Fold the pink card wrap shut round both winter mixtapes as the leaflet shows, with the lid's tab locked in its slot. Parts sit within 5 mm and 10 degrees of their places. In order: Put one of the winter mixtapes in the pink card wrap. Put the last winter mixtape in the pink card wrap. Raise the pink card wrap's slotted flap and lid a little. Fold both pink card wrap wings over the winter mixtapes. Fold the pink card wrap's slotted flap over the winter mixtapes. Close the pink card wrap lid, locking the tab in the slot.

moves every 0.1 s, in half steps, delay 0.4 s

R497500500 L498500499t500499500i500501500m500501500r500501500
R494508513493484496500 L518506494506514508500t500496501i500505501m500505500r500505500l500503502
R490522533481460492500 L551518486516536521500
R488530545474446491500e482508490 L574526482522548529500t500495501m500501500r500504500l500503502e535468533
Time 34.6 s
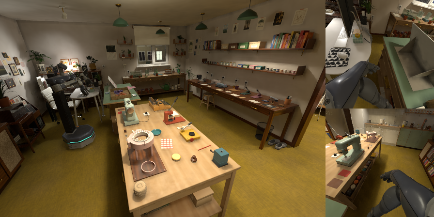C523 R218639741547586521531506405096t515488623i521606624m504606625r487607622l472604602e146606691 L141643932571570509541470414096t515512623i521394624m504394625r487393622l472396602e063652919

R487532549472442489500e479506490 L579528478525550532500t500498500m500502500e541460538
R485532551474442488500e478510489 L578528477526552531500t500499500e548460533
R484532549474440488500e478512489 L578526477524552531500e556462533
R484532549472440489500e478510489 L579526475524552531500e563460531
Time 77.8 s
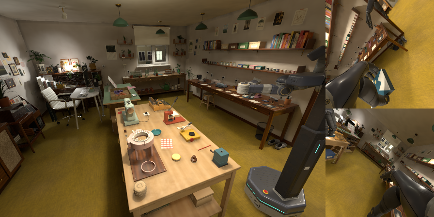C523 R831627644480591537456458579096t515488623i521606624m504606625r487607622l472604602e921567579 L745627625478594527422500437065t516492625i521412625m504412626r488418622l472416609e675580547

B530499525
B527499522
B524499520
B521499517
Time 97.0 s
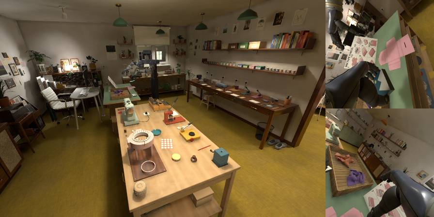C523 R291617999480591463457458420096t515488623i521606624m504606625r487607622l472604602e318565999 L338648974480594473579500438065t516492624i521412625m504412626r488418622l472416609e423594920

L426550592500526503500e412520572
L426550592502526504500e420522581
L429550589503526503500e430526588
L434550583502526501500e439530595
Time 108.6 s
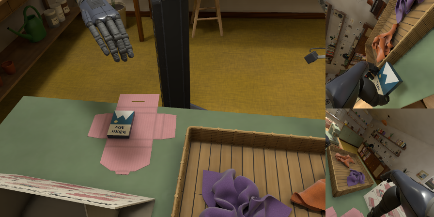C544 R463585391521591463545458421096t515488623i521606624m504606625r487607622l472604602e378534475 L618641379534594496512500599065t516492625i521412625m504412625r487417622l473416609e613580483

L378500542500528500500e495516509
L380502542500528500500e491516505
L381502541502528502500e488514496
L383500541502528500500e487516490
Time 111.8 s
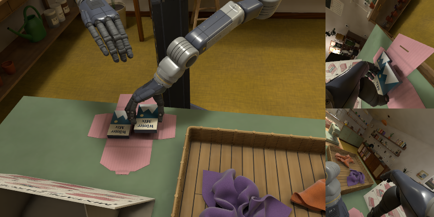C544 R463586391521591463545458421096t515488623i521606624m504606625r487607622l472604602e378534475 L471651398496594466599500489065t515492625i521412625m504412625r488417622l473416609e563584449

L504532503t502483499i499510500e491510505
L503530505
L502520502498498500500
L501512504
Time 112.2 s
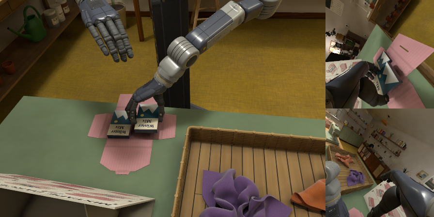C544 R463586391521591463545458421096t515488623i521606624m504606625r487607622l472604602e378534475 L472652398496594466599500490065t515492625i521412625m504412625r488417622l473416609e563585450

L502506502
L502502502
hold
hold
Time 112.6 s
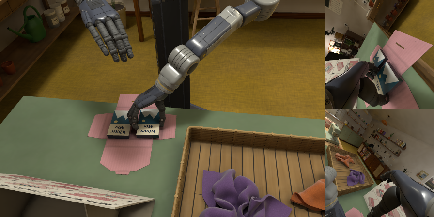C544 R463586391521591463545458421096t515488623i521606624m504606625r487607622l472604602e378534475 L472658398497594466600500490065t516492625i520412625m504412625r488417622l473416609e562587450

Lt500487499i500508500m501505500r500499500
Lt500496500i500503500m500502500r500499500
Lt500501500i500499500m500499500l500499500
Lt500502500i500498500m500498500r500498500l500498500
Lt500503500i500497500m500496500r500496500l500497500
Lt500504500i500496500m500496500r500494500l501498500
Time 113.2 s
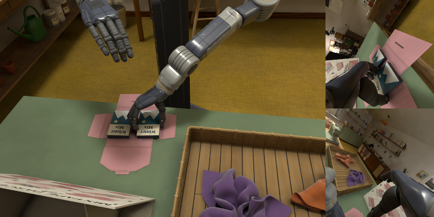C544 R463586391521591463545458421096t515488623i521606624m504606625r487607622l472604602e378534475 L472658398497594466600500490068t516493625i520410625m504411625r488418621l473415609e562587450

hold
Li500497500
Li500498500l500499500
hold
L502498502504502503500l499498500
L508490501520502515500
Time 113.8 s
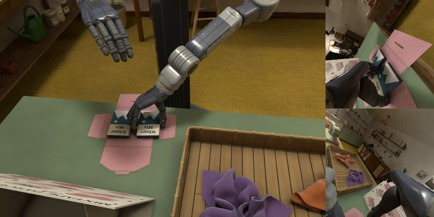C544 R463586391521591463545458421096t515488623i521606624m504606625r487607622l472604602e378534475 L472658398497594466600500490076t516497625i520406625m504407625r488412621l473412609e562587450

L514482502538504530500t500501500i500501500r500495500l499495498
L516478502545506539500t499502500l500494498
L510480503543506539500i501501500
L497488504529504525500r500498500
L483494506513502510500
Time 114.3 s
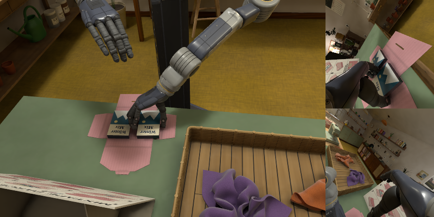C544 R463586391521591463545458421096t515488623i521606624m504606625r487607622l472604602e378534475 L472657398489597476599509490077t516498625i520405625m504407625r488412621l473411609e561591453

L477498507
L479500507
L483498504
L488498502
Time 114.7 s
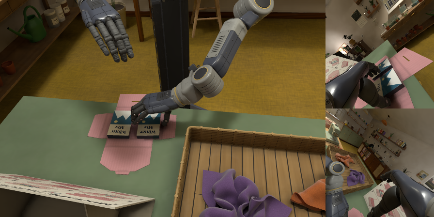C544 R463586391521591463545458421096t515488623i521606624m504606625r487607622l472604602e378534475 L472654400466594503594534492078t515500625i521407626m504407625r488407621l473406607e554593453

L491498503
L499492504
L508462503
L512434504500496500500e548484491
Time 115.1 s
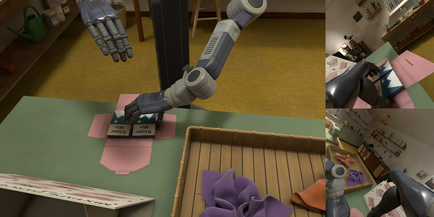C544 R463585391521591463545458421096t515488623i521606624m504606625r487607622l472604602e378534475 L467654400466594503594534492078t515500625i521407626m504407625r488406621l473405607e551592453

L506440515500480500500
L497464532500466498500
L492484539500460500500
L489492535500460500500
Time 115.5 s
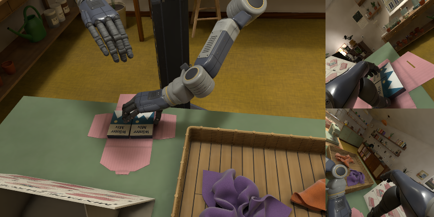C544 R463586391521591463545458421096t515488623i521606624m504606625r487607622l472604602e378534475 L467649400466594503594534492078t515500625i521407626m504407625r488406621l473405607e556591452

L489498535502462500500
L491498531502466500500e524494504
L494498529502470500500e512510512
L492500529500470500500
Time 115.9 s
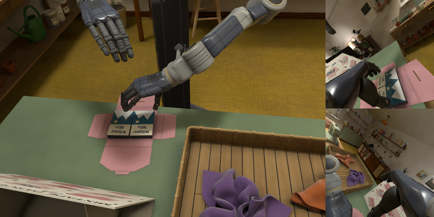C544 R463585391521591463545458421096t515488623i521606624m504606625r487607622l472604602e378534475 L466642406468594494593533516078t515500625i521407626m504407625r488406621l473405607e570592456

L492498527500470500500
L492498529500466500500
L491500533500460500500
L488500537500456498500
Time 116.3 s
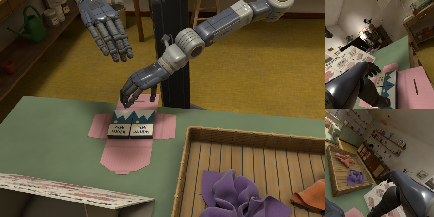C544 R463586391521591463545458421096t515488623i521606624m504606625r487607622l472604602e378534475 L464642412470595487586533539078t515500625i521407626m504407625r488406621l473405607e573595459

L488500541501448496500e437554567
L487502545501442496500e434536551
L485502548498440498500e433518526
L485502548498438498500e429502499
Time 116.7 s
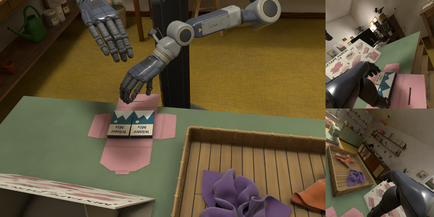C544 R463585391521591463545458421096t515488623i521606624m504606625r487607622l472604602e378534475 L462642418474595480572533562078t515500625i521407626m504407625r488406621l473405607e565612476

L485502548500438498500e420490482
L483500546500442498500
L489498533498462498500
hold
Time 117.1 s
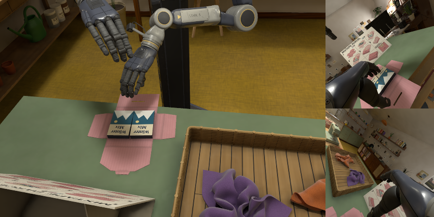C544 R463585391521591463545458421096t515488623i521606624m504606625r487607622l472604602e378534475 L459642428486595472539531587078t515500625i521407626m504407625r488406621l473405607e550617482

hold
hold
hold
Ri499500500m500495500r500499500
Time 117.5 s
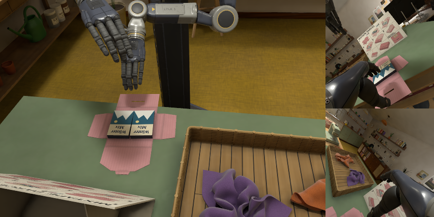C544 R463586391521591463545458421096t515488623i521606624m504606625r487607622l472604602e378534475 L456642435497595469508531595078t515500625i521407626m504407625r488406621l473405607e538614480

Ri497500500m500471496r500482501l500495503
Ri495500500m501446477r501452490l503467506
Ri495500500m502447460r502437461l507440489
Rm502468455r502455449l507442460
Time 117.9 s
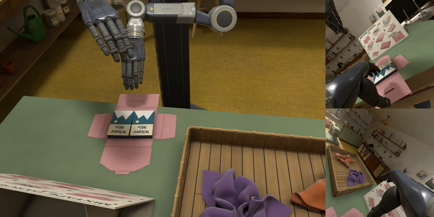C544 R463585391521591463545458421096t515488623i521606624m504606625r487607622l472604602e378534475 L456642435497595469508531595078t515500625i521407626m504407625r488406621l473405607e538614480

Rr501482461l502470454
Rm500499489r501498480l501494469
Rm500499496l501501491
Rr500500498l501500498
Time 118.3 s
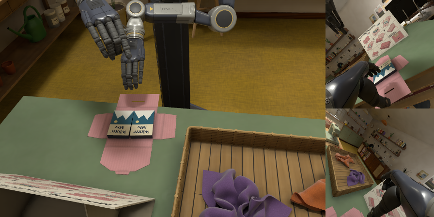C544 R463586391521591463545458421074t515488623i516605624m505549595r489547598l477556602e378534475 L456642435497595469508531595078t515500625i521407626m504407625r488406621l473405607e538614480

Rr500500498l501500498
hold
Lt500501500i499498500m500507499r500502500
Rl500500499 Lt500505500i497494500m500524490r500521497l501509503
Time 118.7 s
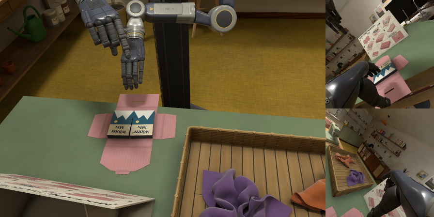C544 R463585391521591463545458421072t515488623i515605624m506544575r490540568l479539562e378534475 L456642435497595469508531595078t515500625i521407626m504407625r488406621l473405607e538614480

Lt500510499i495490499m501543470r501547477l504536499
Lt500510498i495491498m502541457r502548457l507555477
Lt500507498m502524465r502530455l505544454
Lr502509468l503519457
Li500497499m500502493
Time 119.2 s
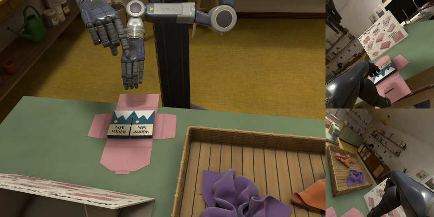C544 R463586391521591463545458421072t515488623i515605624m506543574r490540567l479539560e378534475 L456642435497595469508531595075t515503625i519402626m504423620r488419620l473411609e538614480

Lm500500494l500498493
Lr500500498l500499497
Lr500500498l500499497
R497518493506506501500t500507502i500487502 L502504502t500487501i500508501
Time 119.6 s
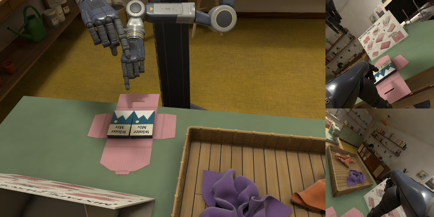C544 R463586391521591463545458421072t515488623i515605624m506543574r490540566l479539560e378534475 L456642435497595469508531595069t515512623i515398625m506457580r490460570l479462566e538614480

R488558474519516505500t500512501i500483498 L502514502t501483500i500512501
R482590459531522507500t500511501i500485496 L500522502t500483496i500512501
R479600454535526507500t500510499i500488488e531512426 L500526500t500487489i500507499
R476600456533526509500t500509495i500495493e537512427 L502526502t500495494i500509489
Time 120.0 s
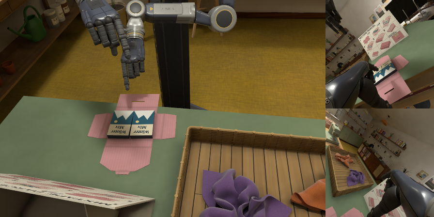C544 R463586391521591464544458421072t515488623i515605624m506543574r490540566l479539560e378535474 L456642435497595469508531595071t515512623i515395624m506456574r490460566l479461561e538614480

R474598456533526509500t500511488i500496493e541518429 L501524504t500498495i500509487
R474596458533526509500t500511495i500497500r500501499e545524432 L501522504t500499496i500503492
R476596456533526509500t500498501i500499498e548534435 L502520502t500498497i500499499
R476598456531526509500t500500498e554546435 L502518502t499498497i500500498
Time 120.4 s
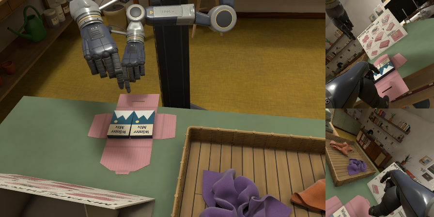C544 R458606382511598483531481407046t515502624i515583617m506543574r490540566l479539560e384538458 L456647435497595469508531595042t515490617i515410625m506456574r490460566l479461560e539615481

R476598456531526509500t500502498i500498500e560556440 L502516502e500498500
R478594460529524506500t500512496i501491499m500500497r500500498l500501498e563562447 L502514502t500500499
R481588467525522506500t499501495i500501499m500501500r500500501l500501500 L502514502
R486576476517516507500t500501500i500499499m500501500r500499500l500500499 L502512502
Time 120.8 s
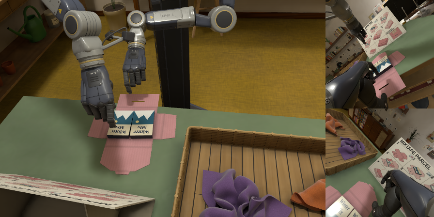C544 R452629373505600508512507401037t516510619i515581614m506543574r490541566l479539560e395546443 L456653435497595469508531595037t515488613i515416616m506456574r490460566l479461560e539616482

R492564489508506503500t499494498i499506500m500500502r500500501l500500501 L502514502
R496548497t500497498 L502514502
R500528500 L501514504
R502514500 L501512504
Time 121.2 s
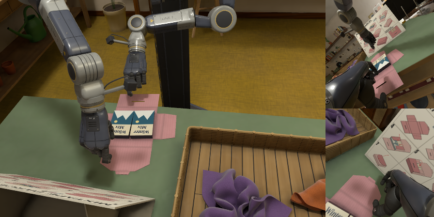C544 R447650365503596529494530405030t515516614i516577613m506544573r490540565l479540559e409560434 L456656435497595469508531595036t515488611i515418613m506456574r490460566l479461560e539615482

R502506502 L502510502
R502504502 L502506500
hold
R503502505i500502501
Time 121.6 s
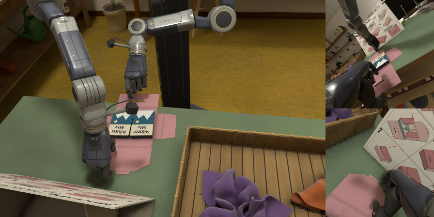C544 R446659364503595531493531405035t515512612i515581613m506543574r490540566l478540559e411566434 L456659435497595469508531595036t515488611i515418613m506456574r490460566l479461560e539616482

Ri500503501
hold
R503502509e503496496 L502498498
R502500512502502500500i500504501 L502498490
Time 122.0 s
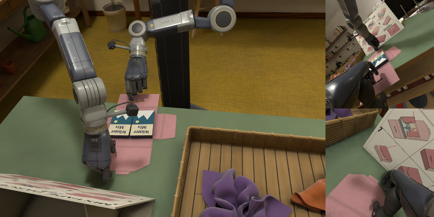C544 R446660363503595530493531405035t515512612i515580612m506543574r490540566l478540559e411566434 L456661435497595469508531595036t515488611i515418613m506456574r490460566l479461560e539616483

R503500519 L502496486
R503502521 L502498490
R502500516i500501502 L501498496
R500498512i500500502 L500498498500500500500
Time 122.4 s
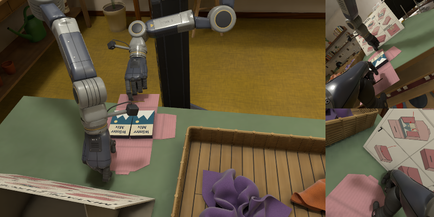C544 R446660364503595530492530405036t515512611i515581612m506543574r490540566l478540559e411565433 L456661434497595469508531595036t515488611i515418613m506456574r490460566l479461560e539616482

R501496508
R501494504i500499501
R500494500i500498500 L502498502
R500496490 L503498507
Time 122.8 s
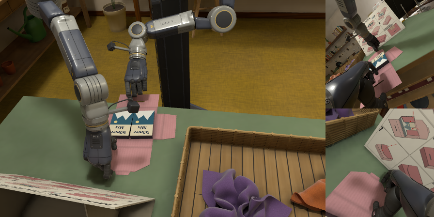C544 R446659366503595530492530405037t515512611i515584613m506543574r490540566l478540559e409564434 L456660432497595469508531595036t515488611i515418613m506456574r490460566l479461560e539615482

R503498482i500498499 L503500509
R505500479
R517502480
R536504487
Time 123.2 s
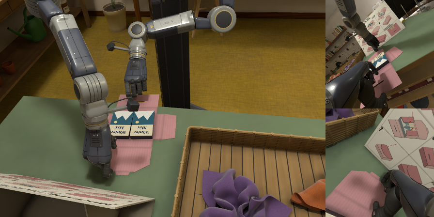C544 R446659366503595531492531405037t515512611i515583614m506543574r490540566l478540559e410564434 L456660432497595469508531595036t515488611i515418613m506456574r490460566l479461560e539615482

R543504498
R529502510
R514502516e500492500
R506502517 L500498498
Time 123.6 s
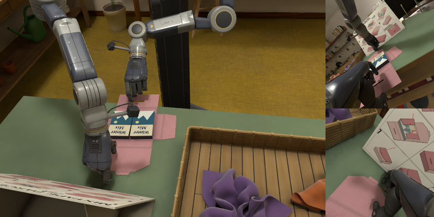C544 R449659361503595531492532405036t515512611i515582613m506543574r490540566l478540559e416566431 L456660433497595469508531595036t515488611i515418613m506456574r490460566l479461560e539616482

R502502514 L501498496
R500502512 L501498496
R500502510
R501500508
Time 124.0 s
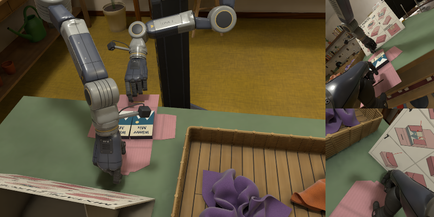C544 R454660362503595531492531405036t515512611i515581612m506543574r490540566l478540559e417565431 L456660433497595469508531595036t515488611i515418613m506456574r490460566l479461560e539615482

R501496508
R501496508i501497500
R499496504 L502500502
R501496496i501495500 L503500507t499499500
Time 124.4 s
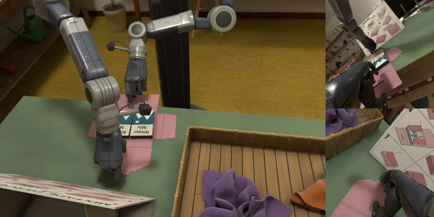C544 R454659363503595530492530405037t515512611i515584612m506543574r490540566l478540559e416565431 L456660432497595469508531595036t515489612i515418613m506456574r490460566l479461560e538615482

R501498494 L503498509
R501502496i500497500
R500504500i500499500
R501502506i499501499 L500500500
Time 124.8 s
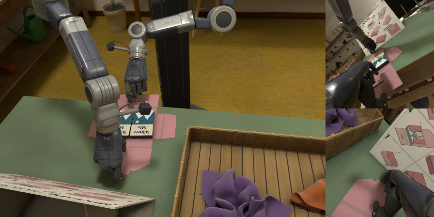C544 R454659363503595531492531405037t515512611i515583613m506543574r490540566l478540559e416565431 L456660432497595469508531595036t515489611i515418613m506456574r490460566l479461560e539615482

R502498510i499502500 Lt501500500
R502498510i499502500 L500500498
R500498510
R500498510 L502498498
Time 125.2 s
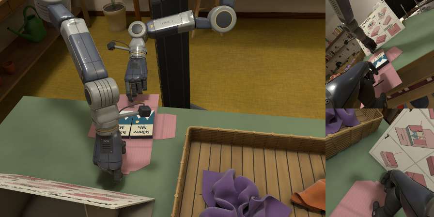C544 R454660362503595531492531405035t515512611i516580613m506543574r490540566l478540559e417566431 L456660433497595469508531595036t514488612i515418613m506456574r490460566l479461560e539615482

R501496508
R501494508i501497500
Ri501495500
R503496509i501494500
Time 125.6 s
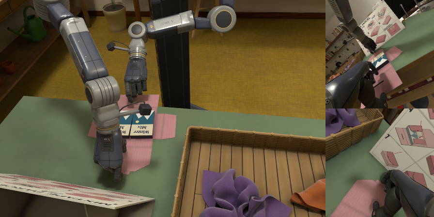C544 R454659363503595531492531405037t515512611i515584613m506543574r490540566l478540559e416565431 L456660432497595469508531595036t515488612i515418613m506456574r490460566l479461560e538615482

R502496510i500493499
R502496510i501492499 Lt499499500
R502498510i501491499 Lt499498500
R502500510i501490499
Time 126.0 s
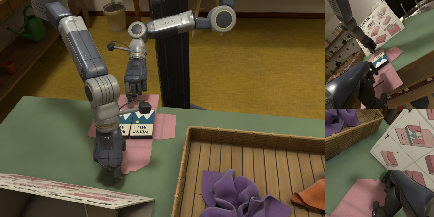C544 R454659364503595531492531405038t515512611i515586613m506543574r490540566l478540559e415564431 L456660432497595470508531595037t515489612i515418613m506456574r490460566l479461560e539615482

R502500510 Lt499497499
Ri501489499 Lt499496499
Ri501488498 Lt499496498
Ri501487498 Lt499495498
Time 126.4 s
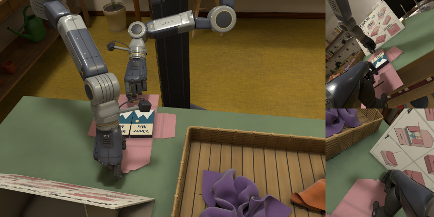C544 R454658365503595531492531405038t515512611i515586613m506543574r490540566l478540559e414564432 L456660433497595470508530595038t515490613i515418613m506456574r490460566l479461560e539615482

hold
Ri501487498 Lt499495498
Ri501487498 Lt499494498
Ri501491499
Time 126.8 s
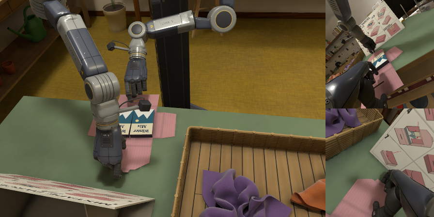C544 R454658365503595530492531405038t515512611i515585613m506543574r490540566l478540559e414564432 L456661433497595470508530595038t515490612i515418613m506456574r490460566l479461560e539615482

Ri499505501
Ri499509502 Lt500499500
Lt500501500
Lt501501501
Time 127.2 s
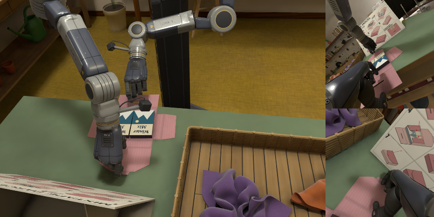C544 R454658366503595531492531405031t515512611i516573611m506543574r490540566l478540559e414564432 L456660432497595469508531595033t514486611i515418613m506456574r490460566l479461560e539615482

R501494496 Lt501502501
R500492490
R500492484 Lt500502501
R499496478
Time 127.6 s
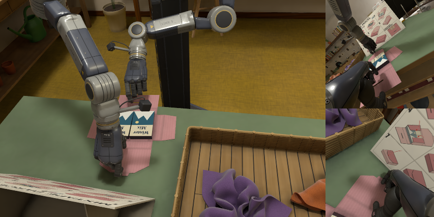C544 R454658366503595531492531405035t515512611i515581613m506543574r490540566l478540559e414564432 L456660432497595469508531595033t514485610i515418613m506456574r490460566l479461560e539615482

R499502480
R500508488
R501510496
R502508500e513502494
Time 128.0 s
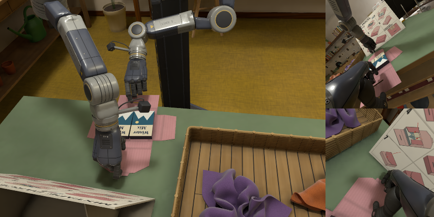C544 R454657362503595531492531405036t515512611i515581613m506543574r490540566l478540559e416565431 L456660432497595469508531595035t515487612i515418613m506456574r490460566l479461560e539615482

R501504506e507498495
R502502510i500501500
R502502514 L500500500
R502500514 L500500498
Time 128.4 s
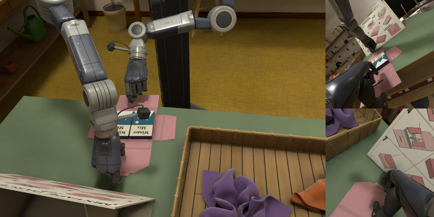C544 R453659359503595531492532406036t515512611i515581613m506543574r490540566l478540559e419566430 L456660432497595469508531595036t515488612i515418613m506456574r490460566l479461560e539615482

R502500512 L500498498
R502500510 L502498498
Ri500500501
hold
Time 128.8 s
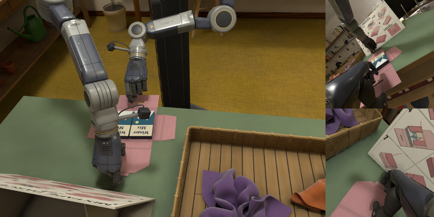C544 R454660361503595531492531405036t515512611i515581612m506543574r490540566l478540559e417565430 L456660432497595469508531595036t515488612i515418613m506456574r490460566l479461560e538615481

hold
R501500508 L500498500t500499499
R501498508 L500498498
R503496509i500498500 L502496498
